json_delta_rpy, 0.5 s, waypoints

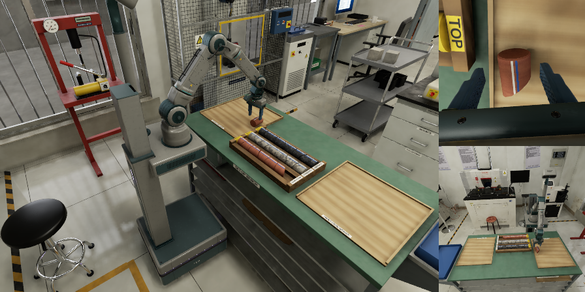R 567 -30 88, 0 -1 -100, -22 98 -1, 68. Base. Camera -337 -1059 886, 42 68 -60, 84 -54 -1

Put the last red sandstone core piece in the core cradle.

{"arm": {"position": {"x": 4.4, "y": 4.1, "z": -6.4}, "rotation": {"roll": 0.5, "pitch": -0.2, "yaw": 0.3}}}
